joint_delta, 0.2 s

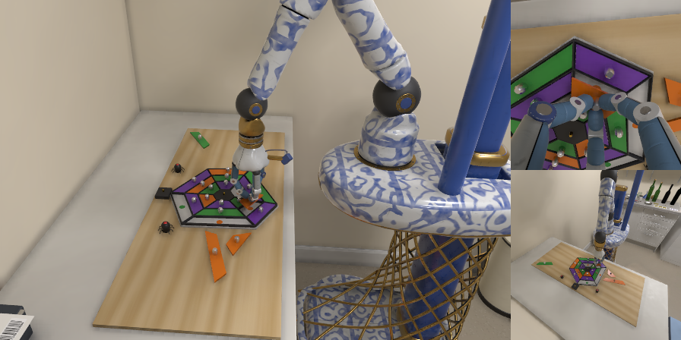R joints -12 29 4 126 -5 25 -35, 410 93 62, 0 -1 -100, 57 82 -1, 7, tips 0 -12 146, 11 6 146, -9 5 146. Torso joints 533. Base. Camera 348 993 675, 5 -86 -51, -100 -7 2

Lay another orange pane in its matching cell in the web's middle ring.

R500517498499498485501493t500508496i489493494m511495494 B500500500
